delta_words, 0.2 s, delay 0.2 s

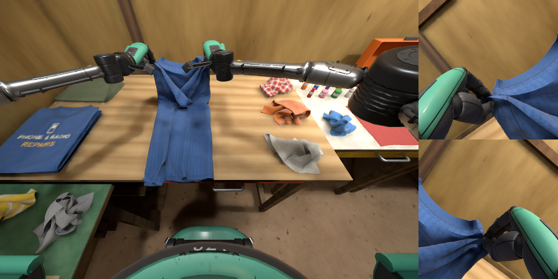R -9 266 594, -12 76 63, -14 -64 75, 0, tips 18 49 121, 16 61 126, 4 52 123, -12 51 122, -27 53 109. L -231 272 593, 10 77 63, -12 64 -76, 0, tips 15 -43 122, 16 -58 126, 4 -57 126, -12 -50 121, -27 -52 109. Base. Head 0 46. Camera 1291, 0 80 61, 100 0 0

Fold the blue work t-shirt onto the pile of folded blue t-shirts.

R left 19 up 1 away 23 ccw 1t501522487i504477491m500495498r500500500 L left 20 away 23 tipaway 0t504473486i504522491m501510495r500500500l500500500 B478483500 E500499
